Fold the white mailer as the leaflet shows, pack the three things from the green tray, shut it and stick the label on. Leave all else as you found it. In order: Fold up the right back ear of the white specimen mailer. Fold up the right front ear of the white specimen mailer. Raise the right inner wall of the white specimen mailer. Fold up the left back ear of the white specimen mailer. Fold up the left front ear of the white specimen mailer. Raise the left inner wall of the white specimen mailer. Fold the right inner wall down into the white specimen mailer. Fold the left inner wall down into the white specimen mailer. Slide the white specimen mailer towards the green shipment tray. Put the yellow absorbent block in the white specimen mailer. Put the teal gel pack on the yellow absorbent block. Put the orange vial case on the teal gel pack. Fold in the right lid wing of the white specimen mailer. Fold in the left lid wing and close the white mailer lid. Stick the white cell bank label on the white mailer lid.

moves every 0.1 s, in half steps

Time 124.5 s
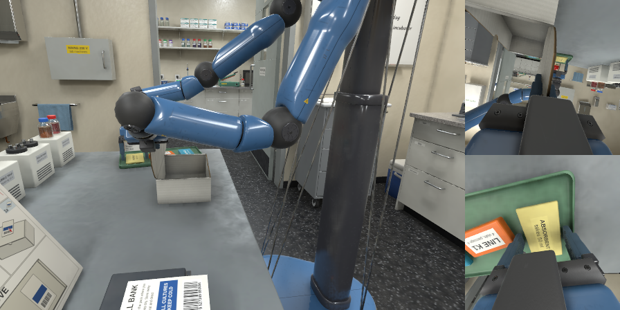C517 R403592519500600499406500466081e478507522 L450552432489552585401503485007e531533406

hold
hold
R500498500500500500497
hold
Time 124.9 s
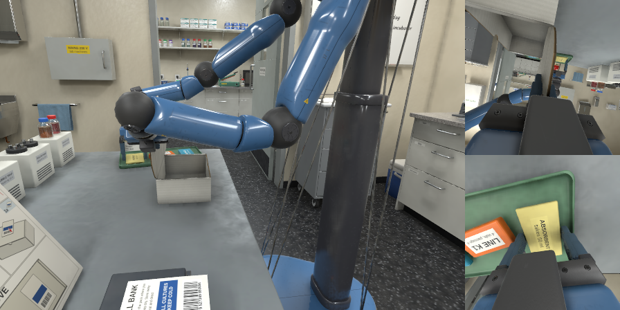C517 R403592519500600499406500466075e478507522 L450552432489552585401503485007e531533406

R501500501500500500497
hold
R500500500500500500497
hold
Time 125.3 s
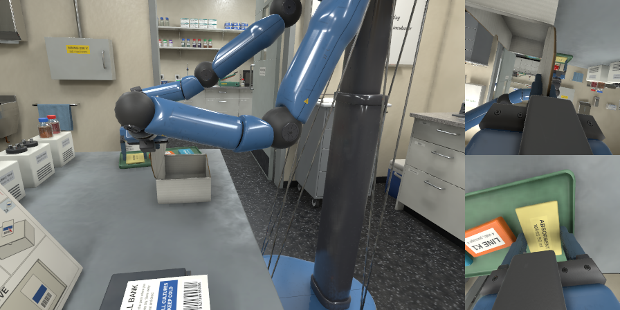C517 R403592519500600499406500466070e478507522 L450552432489552585401503485007e531533406

R501498499500500500497
hold
R500500500500500500497
R500500500500500500497
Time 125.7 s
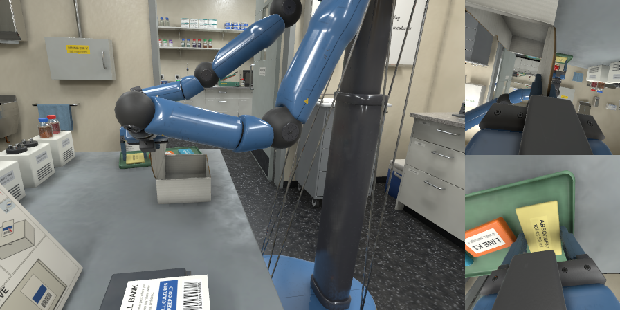C517 R403592519500600499406500466069e478507522 L450552432489552585401503485007e531533406

R500500500500500500497
R500500500500500500497
hold
hold
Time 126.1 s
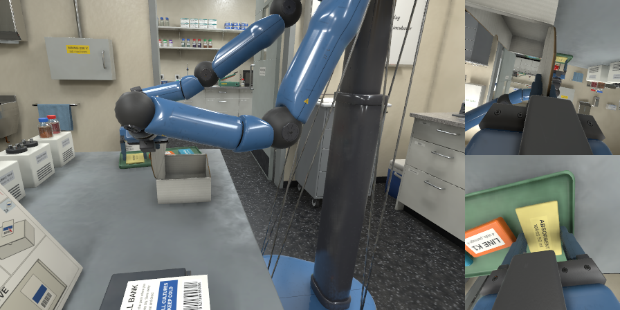C517 R403592519500600499406500466069e478506522 L450552432489552585401503485007e531533406

R501496501 L500500500
R501490501e503492500 Le500490500
R500482500e500478500 Le501478501
R500472500500500500497e500470500 Le503472500
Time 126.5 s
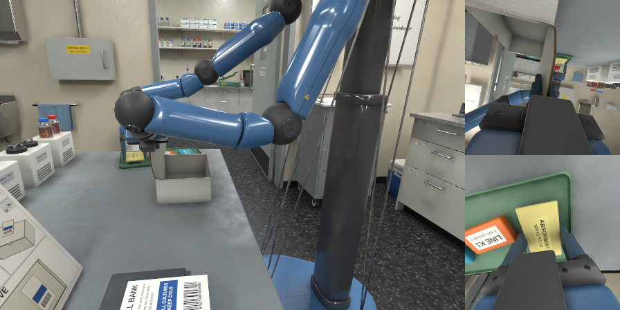C517 R402589519500600499406500466069e478504522 L449552432489552585401503485007e532531406

R501468499e500468500 Le503468500
R500466500e500466500 Le501466501
R500466500e500466500 Le500466500
R501472501e500470500 Le500470500
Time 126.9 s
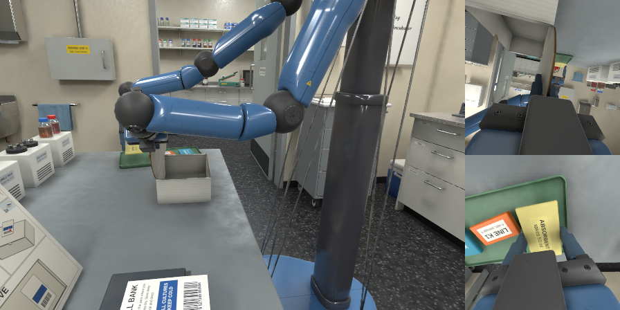C517 R403582519500600499406500466069e478497522 L449552432489552585401503485007e532524406

R500478500e500478500 Le500476500
R500486500e500486500 L500498500
Re501496499
hold
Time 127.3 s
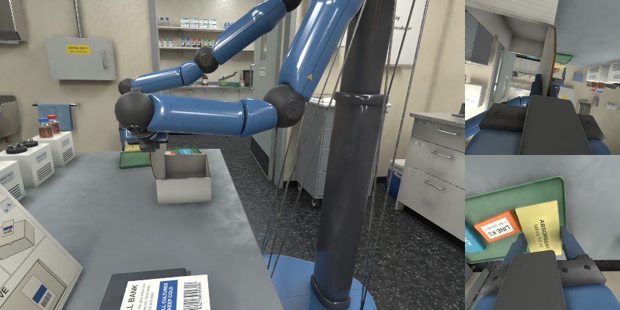C517 R403579519500600500406500466069e478494522 L449552432489552585401503485007e532521407

hold
hold
R518490498
R538480497
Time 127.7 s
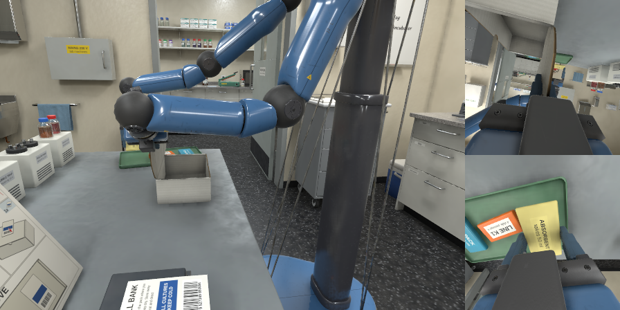C517 R405578519501600500406500466069e480497522 L449552432489552585401503485007e532521407

R549478496500502500500
R565478494500504500500
R587482493500504500500
R603484494500504500500
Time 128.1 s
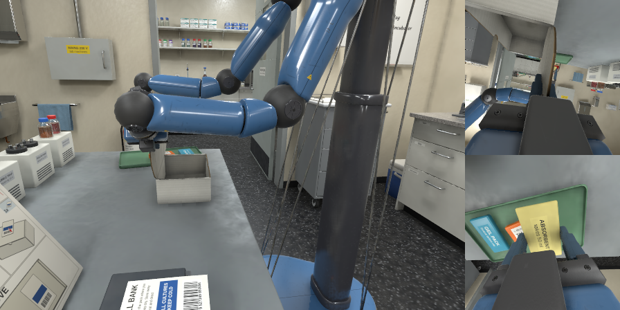C517 R421574517500600500405500468069e498513521 L449552432489552585401503485007e532521407

R614484490500506500500
R623482487499506499500
R625482484500506497500
R618482472501508499500
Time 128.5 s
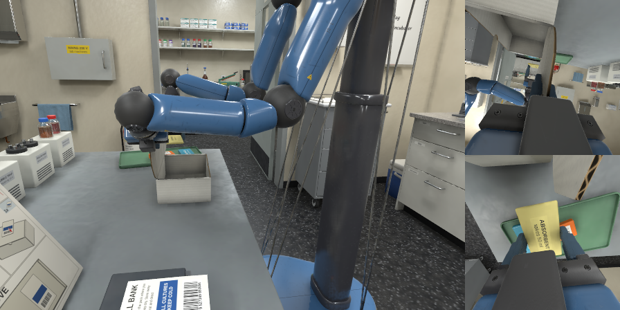C517 R447569514500600500404499473069e523525522 L449552432489552585401503485007e532521407

R602486444500508497500
R582490415499506499500
R554494393499506499500
R530498381500508497500
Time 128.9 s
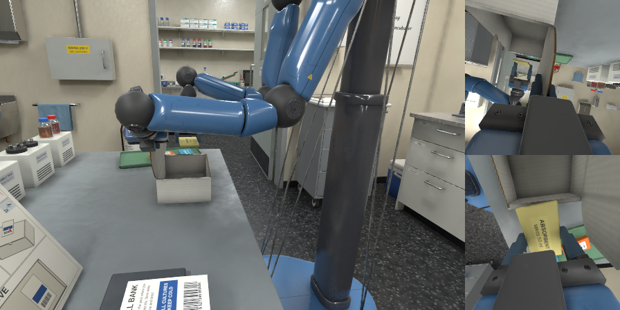C517 R463567495500600500402500478069e537527520 L450552432489552585401503485007e532521407

R518500376500508497500
R515500373499506499500
R515500373497506500500
R514512386497506500500
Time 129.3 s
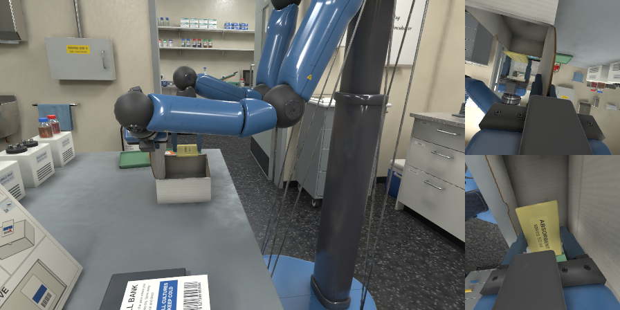C517 R466568467500600500401500483069e531526513 L449552432489552585401503485007e532521407

R510548412
R504578442500502500500
R499594472 L500500500
R497588492
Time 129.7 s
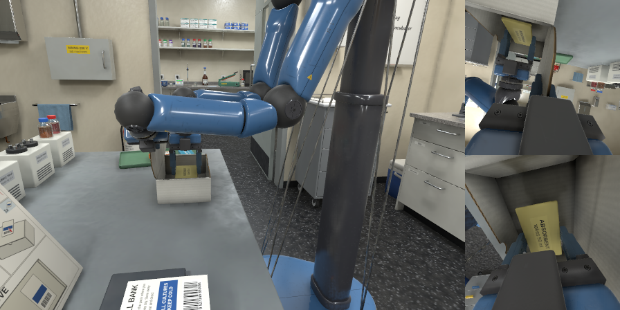C517 R466585457500600501401500485069e528524507 L449552432489552585401503485007e532521407

R499566499
R500540500
R500518500
hold
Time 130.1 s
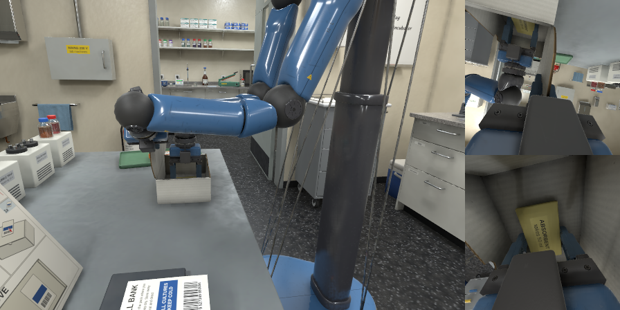C517 R466593457500600500401500485069e528524507 L449552432489552585401503485007e532521406

hold
R501498501500500500516
hold
R500498500
R500492500
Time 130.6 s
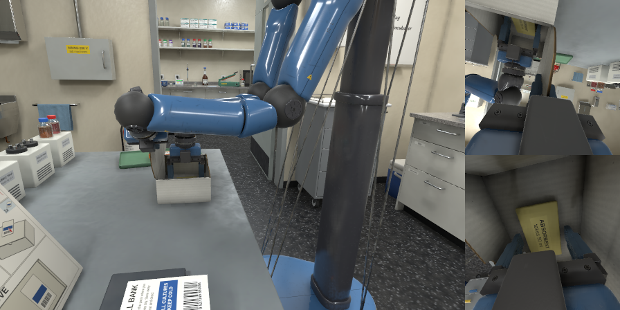C517 R466592457500600500401500485085e528524507 L449552432489552585401503485007e532521406

R503460500
R506426503
R505402510
R504396525
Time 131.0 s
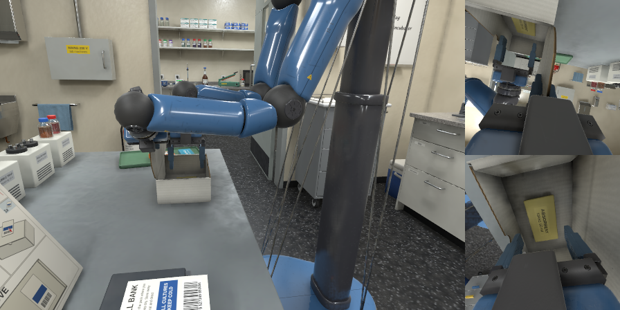C517 R467575458499600499401499485085e529525508 L449552432489552585401503485007e532521406

R497426562500496500500
R491464600500494500500
R487488618501492499500
R485496624501492499500
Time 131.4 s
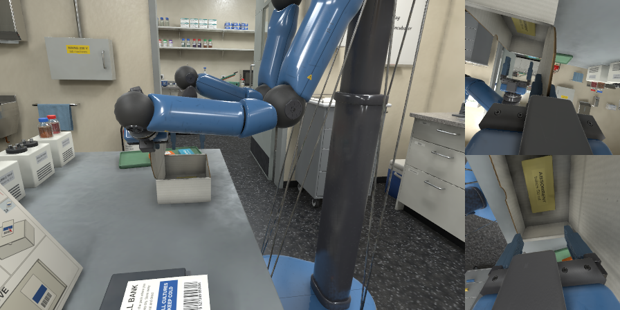C517 R465567480500600499402500480085e533527515 L449552432489552585401503485007e532521406

R485500624501492499500
R486504622500492500500
R485508621501492501500
R480512623503490500500
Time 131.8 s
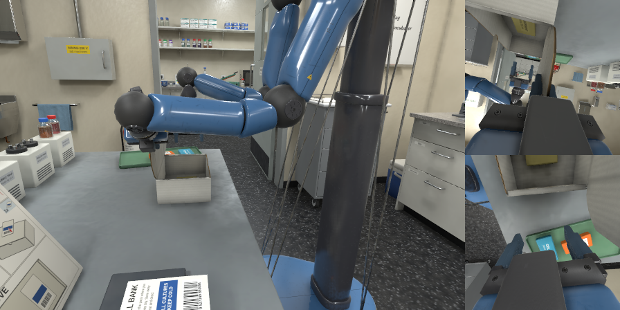C517 R461569507500600499404500474085e538528521 L449552432489552585401503485007e532521406

R477520620503488500500
R476528616501486501500
R478528602501488501500
R483524582503490500500
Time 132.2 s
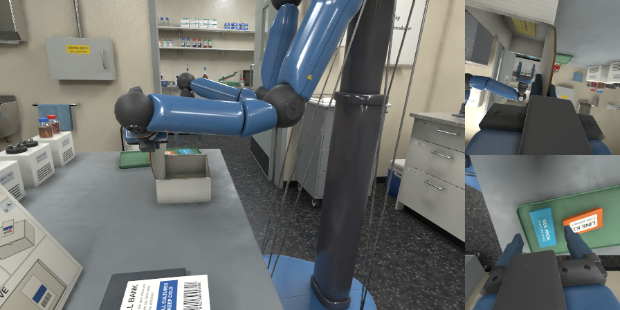C517 R456574530500600499406500465085e535527525 L449552432489552585401503485007e532521406

R490514547
R497504516501498501500
hold
hold
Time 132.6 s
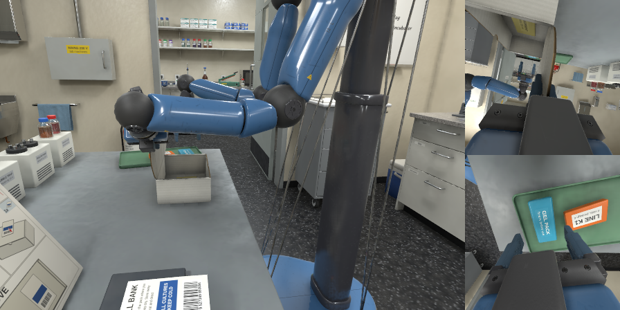C517 R455575534500600499407500463085e534527526 L449552432489552585401503485007e532521406

hold
R499520499500500500497
R497538497
R497546494
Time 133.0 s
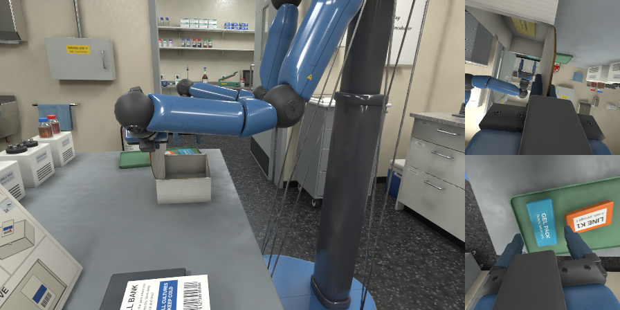C517 R455581534500600499407500463083e534527525 L449552432489552585401503485007e532521406

R497548494
R498550496500500500497
R500548497
R500528500500500500497
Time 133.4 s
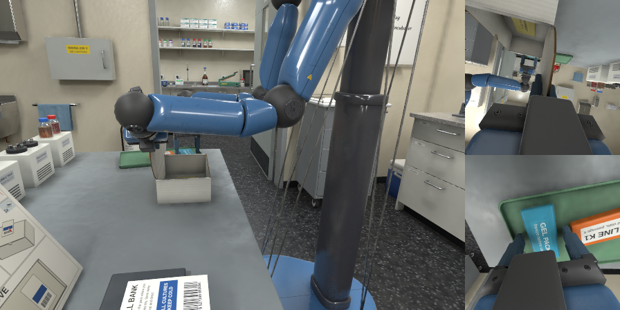C517 R455591533501600499407500463076e534527525 L449552432489552585401503485007e532521406

R500508500
R500500500501500501497
hold
R500498500500500500497
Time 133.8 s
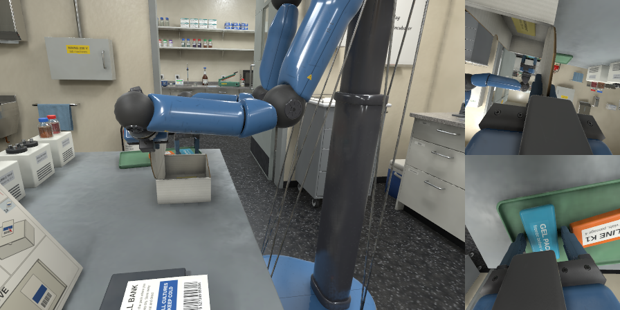C517 R455592533500600500407500463070e534527525 L449552432489552585401503485007e532521406

hold
R500500500500500500497
hold
R501498501500500500497
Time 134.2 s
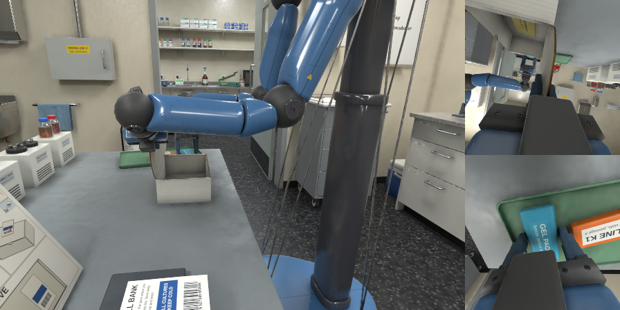C517 R454592533500600500407500463064e534527525 L449552432489552585401503485007e532521406

hold
R500500500500500500497
hold
R500500500500500500497
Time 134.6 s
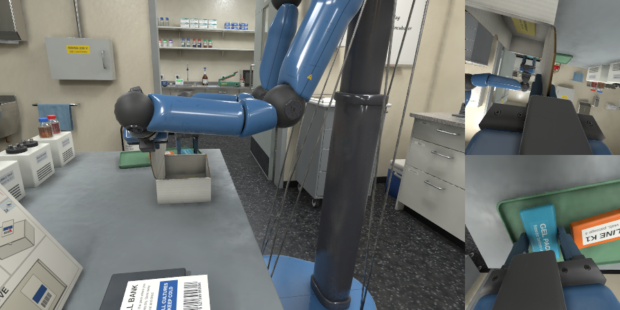C517 R454592533500600500407500463058e534527525 L449552432489552585401503485007e532521406

hold
R500498500500500500497
hold
R500498500500500500497
R500498500500500500497
R501498499499500501497
hold
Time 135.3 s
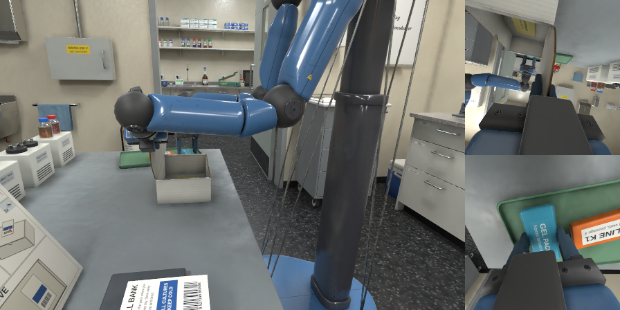C517 R455592533500600499407500463058e534527525 L449552432489552585401503485007e532521406

R501500501500500500497
R500494500
R500458500
R502422491
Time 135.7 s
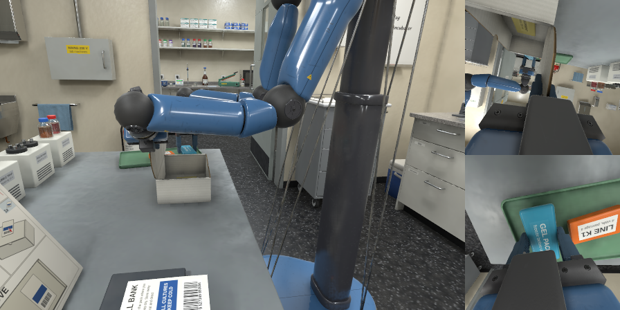C517 R454585533500600499407500463058e534527525 L449552432489552585401503485007e532521406

R514412458500506500500
R525418422500512500500
R529438397500514500500
R528460383499514499500
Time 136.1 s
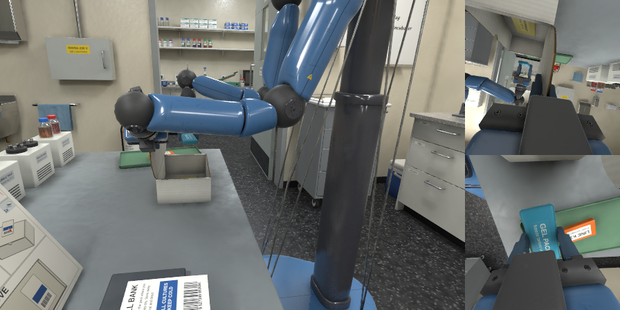C517 R460570514499600500404499471058e537528523 L449552432489552585401503485007e532521406

R525478374499512499500
R519490372499510499500
R516496369499510499500
R515498368499508499500
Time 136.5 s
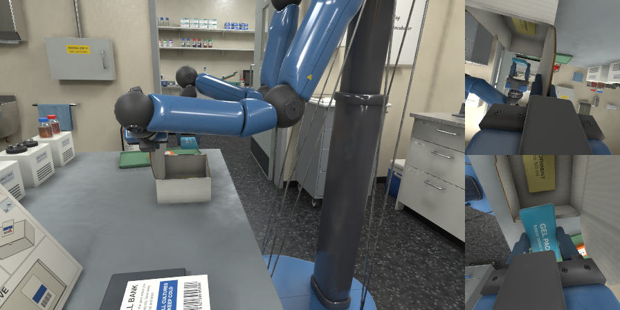C517 R464567486500600500402500479058e536527519 L449552432489552585401503485007e532521406

R515500368499508499500
R515504370499508499500
R512526386497506500500
R507552406497506500500
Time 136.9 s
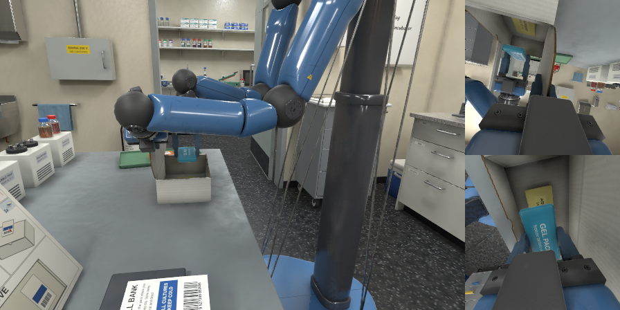C517 R467572460500600500401500484058e530525510 L449552432489552585401503485007e532521407

R503578446
R498590482
R497576497
R500550500
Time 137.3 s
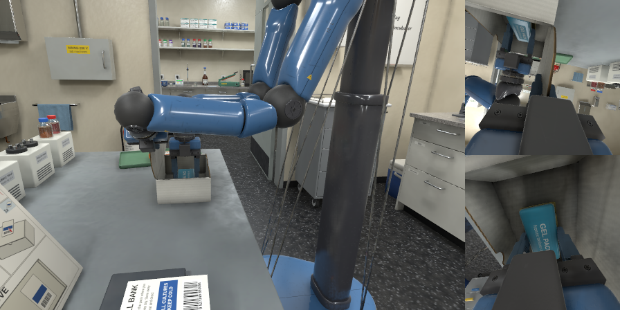C517 R466588455500600499401500485058e528524506 L449552432489552585401503485007e532521406

R500524500
hold
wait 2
R500500500500500500516
R500498500
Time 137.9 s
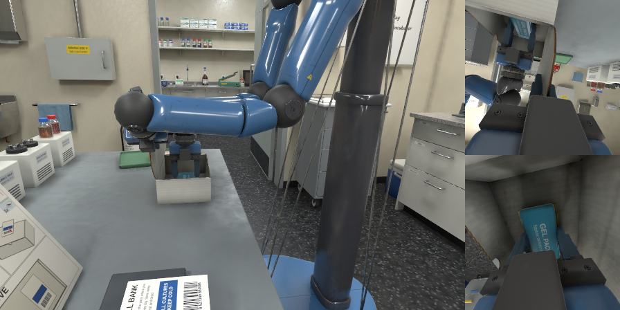C517 R466590455500600499401500485058e528524506 L449552432489552585401503485007e532521406

hold
R501492501
R504464501
R506432503
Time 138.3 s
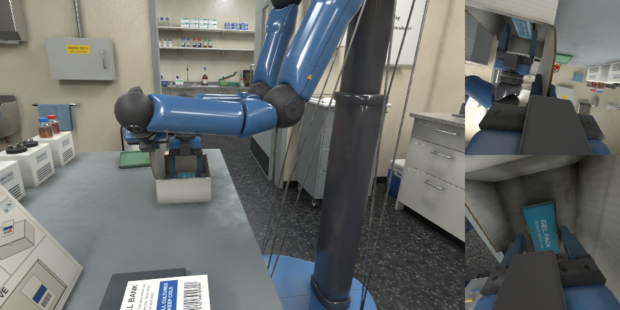C517 R467584456500600499401500485074e528524507 L449552432489552585401503485007e532521406

R505408513500504500500
R504404531501510499500
R496434567501520499500
R491472600500530500500
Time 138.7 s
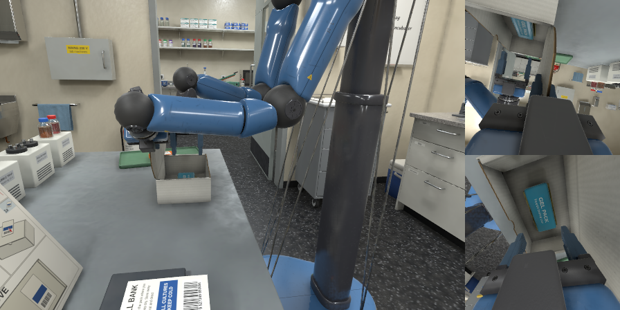C517 R466568466500600499400500496074e530525510 L449552432489552585401503485007e532521406

R487494615500536500500
R484500618501538499500
R484500618501538499500
R481502616503538500500
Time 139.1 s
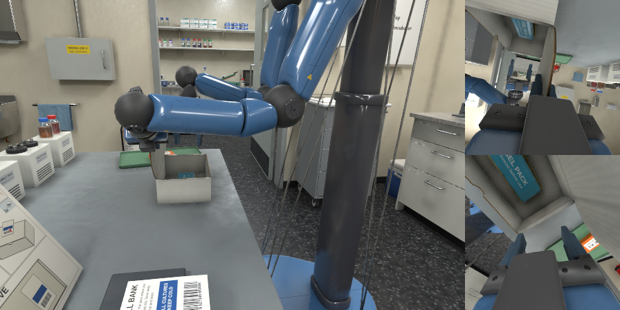C517 R463567492500600498403500525074e536527518 L449552432489552585401503485007e532521406

R468506609503542500500
R454510601501548501500
R436514585501550501500
R424518569501550499500
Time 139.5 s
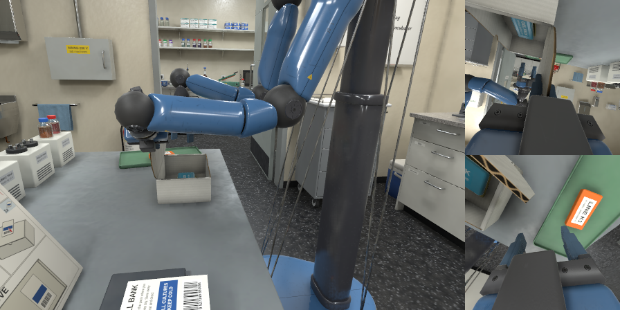C517 R452570512500600499418500557074e532527521 L450552432489552585401503485007e532521406

R413520554501552499500
R409522544501552501500
R414520538501546501500
R428516532501538501500
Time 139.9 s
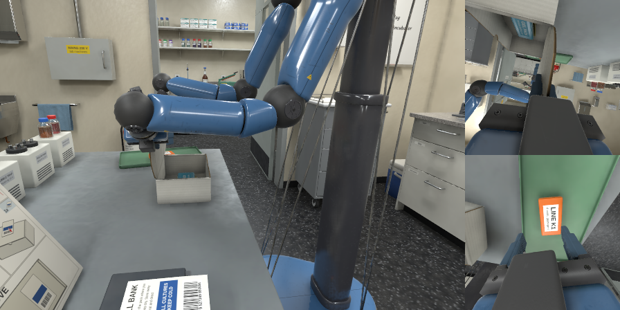C517 R433574521500600499444501583074e515522523 L449552432489552585401503485007e532521406

R458508519501524501500
hold
R500500500
hold
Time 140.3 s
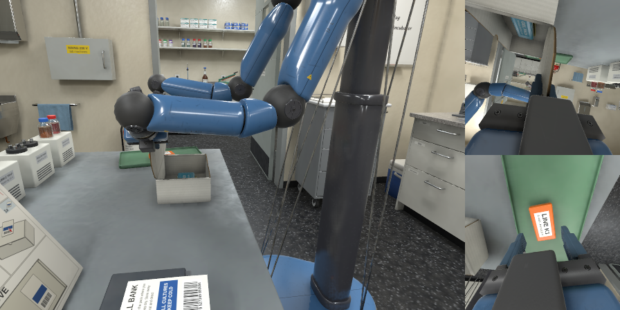C517 R429575523500600500450500586074e510519524 L449552432489552585401503485007e532521406

R500502500
R499518501
R497536506
R496546507
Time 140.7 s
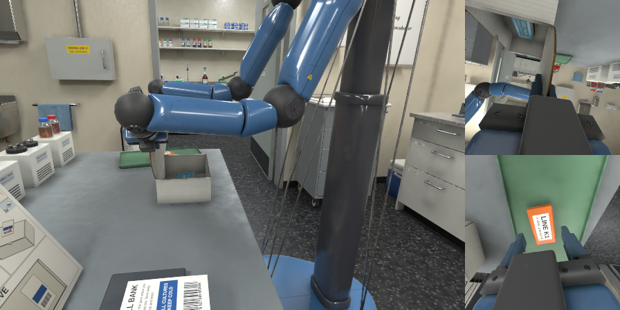C517 R429581524500600500450500586074e509519524 L449552432489552585401503485007e532521406

R496548507
R497548503
R500546500
R500528500
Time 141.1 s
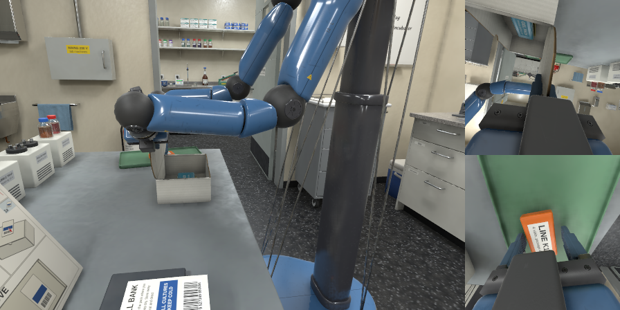C517 R429591524500600500450500586074e508518524 L449552432489552585401503485007e532521406

R500508500
hold
R503500500
hold
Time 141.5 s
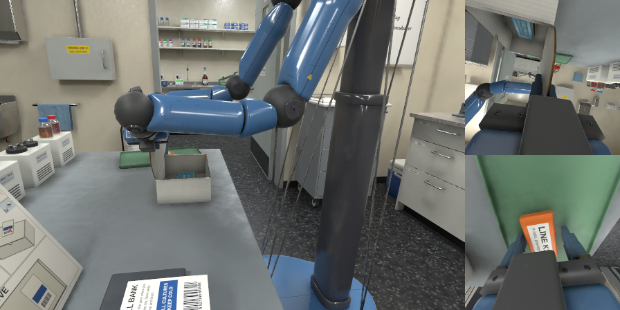C517 R429592524500600500450500586074e507518524 L449552432489552585401503485007e532521406

hold
R500498500500500500497
hold
hold
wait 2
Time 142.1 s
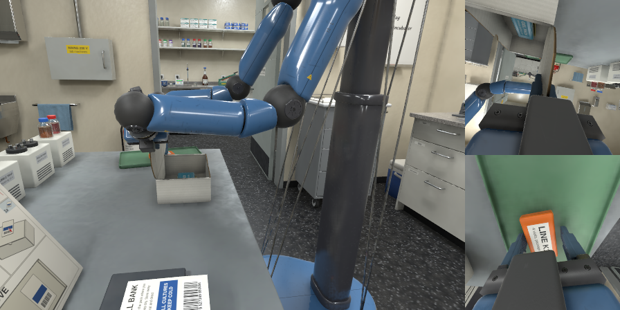C517 R429592524500600500450500586071e508518524 L449552432489552585401503485007e532521406

R500500500500500500497
hold
R500500500500500500497
hold
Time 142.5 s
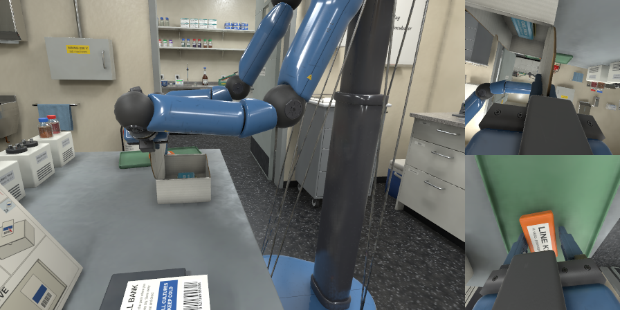C517 R429592524500600500450500586065e507518524 L449552432489552585401503485007e532521406

R501498501500500500497
hold
R500500500500500500497
hold
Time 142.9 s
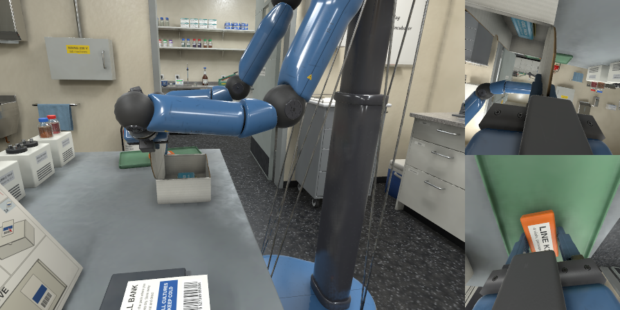C517 R429592524500600500450500586059e507518524 L449552432489552585401503485007e532521406

R500500500500500500497
hold
R500498500500500500497
hold
R500500500500500500497
R503500500500500500497
